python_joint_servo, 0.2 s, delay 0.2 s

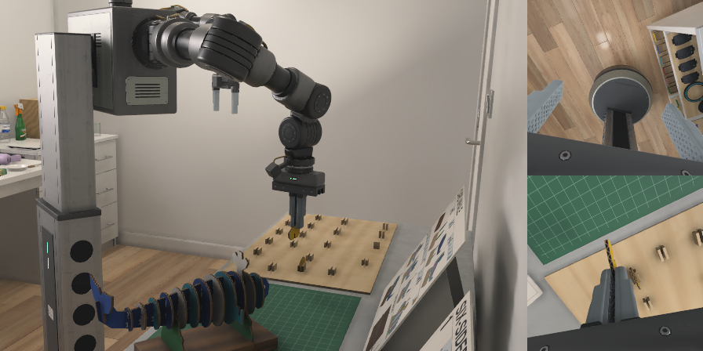R joints 91 104 -117 116 -67 -11 76, 215 -597 148, 0 0 -100, -39 92 0, 3. L joints 106 25 -99 107 -84 13 172, 500 169 332, 0 0 -100, 0 -100 0, 110. Torso joints 860. Base. Camera -604 -1583 515, 58 79 -20, 81 -59 3
right.servo_j([1.591, 1.821, -2.036, 2.022, -1.162, -0.193, 1.334])
right.gripper.move(0.003)
left.servo_j([1.843, 0.428, -1.726, 1.863, -1.460, 0.226, 2.999])
left.gripper.move(0.110)
torso.move(0.860)
base.move(0.000, 0.000, 0.000)

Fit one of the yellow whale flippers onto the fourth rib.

right.servo_j([1.492, 2.053, -1.866, 1.924, -1.211, -0.089, 1.151])
right.gripper.move(0.000)
left.servo_j([1.842, 0.429, -1.727, 1.864, -1.459, 0.224, 3.000])
